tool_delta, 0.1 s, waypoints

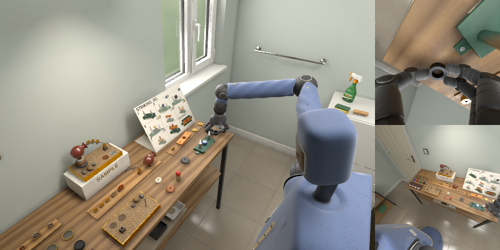R 190 987 1306, -2 97 26, -100 0 -9, 30, tips 0 -28 158, 15 25 160, -15 24 160. Base. Camera 995, 0 58 82, 100 0 0

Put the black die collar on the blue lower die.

R500500500500500501485t500511496i500489495m500491496 B500500500
